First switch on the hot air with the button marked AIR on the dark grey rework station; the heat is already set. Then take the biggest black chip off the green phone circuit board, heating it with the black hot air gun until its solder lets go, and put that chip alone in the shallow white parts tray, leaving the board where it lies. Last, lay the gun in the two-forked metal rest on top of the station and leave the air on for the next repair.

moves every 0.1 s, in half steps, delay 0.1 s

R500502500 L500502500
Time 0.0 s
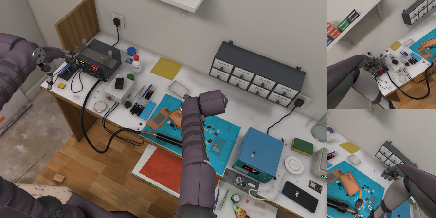C556 R556711388500600500546500589114t515476637i521609641m504609641r487610636l472611618e525646274 L411687411500600500454500411114t515524637i521391641m504391641r487390636l472389618e383644299

Lt508495502i500496499m500499500
Lt538472503i502482494m500491500r500495499l500499500
Lt566435490i503471487m500467495r498482496l497494496
Lt562403466i505460475m500458490r497466489l494487491
Lt518392447i504474482m500454478r496463483l489479483
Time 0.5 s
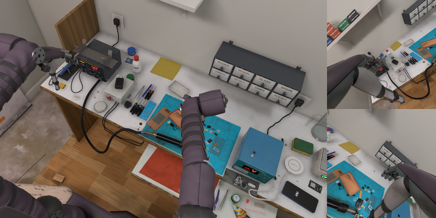C556 R555711388500600500546500589114t515476637i521609641m504609641r487610636l472611618e525646274 L410687411500600500454500411107t555498640i523373635m504378641r487383635l471389618e383644299

Lt483420456i502487490m500475484r496473484l489479481
Lt473458477i501492492m500487489r498486489l493490490
Lt484487495i499499500r499492493l497496495
Lt494507506i491528521m499530520r500510508l500501501
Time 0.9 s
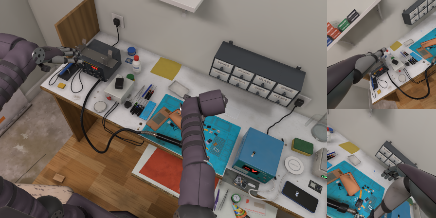C556 R555711388500600500546500589114t515476637i521609641m504609641r487610636l472611618e525646274 L410687411500600500454500411032t570387585i526346616m504334621r482344616l460369603e383644299

Lt492525513i488572534m499589522r503567525l502528514
Lt480542512i492598524m502623480r507616496l511578507
Lt462550501i497576506m504594442r508607446l516594469
Lt461554493i501540497m504542445r507556434l514565447
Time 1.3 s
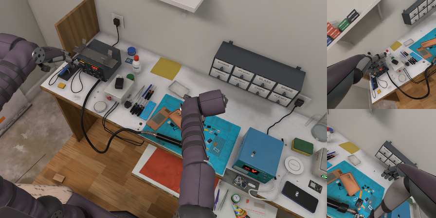C556 R555711388500600500546500589114t515476637i521609641m504609641r487610636l472611618e525646274 L410687411500600500454500411000t561399597i515410647m503423640r484412638l463405620e383644299

Lt468551490i501517497l507520454
Lt469551487i501511499m500501495
Lt469553486i501510499m500501497r500500496l501499493
Rt508505502i500504499m500501500 Lt470552487i501509500m500501497
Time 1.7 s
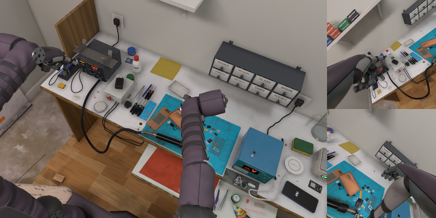C556 R555711388500600500546500589114t515476637i521609641m504609641r487610636l472611618e525646274 L410687411500600500454500411000t555401602i513438646m507465585r491468572l477469566e383644299

Rt538528503i502518494m500509500r500505499l500501500 Lm500501497l500500498
Rt566565490i503529487m500533495r498518496l497506496 Lt486548496i501506498m500500498
Rt562597466i505540475m500541490r497534489l494513491 Lt494513498i501508498m500499498
Rt518608447i504526482m500546478r496537483l489521483 Lt497504498i501506498
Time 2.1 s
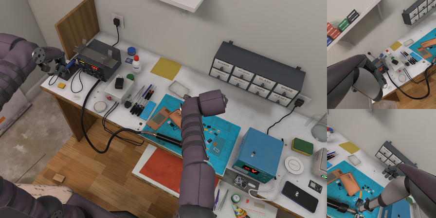C556 R555711388500600500546500589107t555502640i523627635m504622641r487617635l471611618e525646274 L410687411500600500454500411000t525451589i514448645m507466581r491468570l478469563e383644299

Rt483580456i502513490m500526484r496527484l489521481 Lt499501499
Ri501508492m500514489r498514489l493510490 Lt499501499
Rt484512495i501504496r499508493l497504495
Rt492498506i502493507m500472518r500489509l500499501
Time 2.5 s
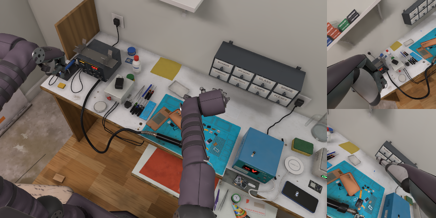C556 R555711388500600500546500589033t570613585i526654616m504667620r482656616l460631603e525646274 L410687411500600500454500411000t522454589i515454643m507465580r491468570l478469562e383644299

Rt490488515i502476520m501401520r504427525l503469516
Rt482481518i502470522m502368472r508377490l512417505
Rt474481514i502478514m502401428r508391437l518404462 Lt500500499
Rt479488505i501488506m501462431r505447423l514438437
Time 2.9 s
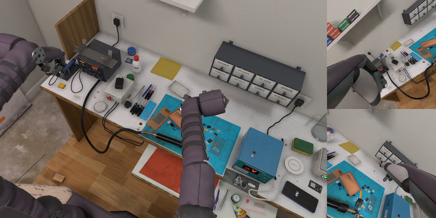C556 R555711388500600500546500589000t555604600i529635631m504569638r487582638l464592622e525646274 L410687411500600500454500411000t522454589i515454643m507465580r491468570l478469562e383644299

Rt489492503i500490505l507484449 Lt499500500
Rt497497499m500501492 Lt500500499
Rt500496501m500501497l501501494 Lt500500499
Rt500498500 Lt501500500
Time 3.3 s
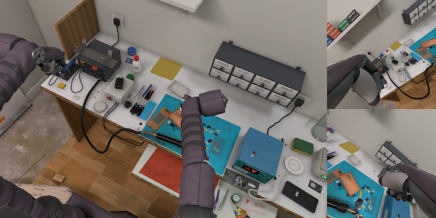C556 R555711388500600500546500589000t535591606i530619640m506531569r491529561l478530558e525646274 L410687411500600500454500411000t521453589i515454643m507465580r491468570l478469562e383644299

Le489504502
Le481508504
Lt499500500e475510505
Le475510505
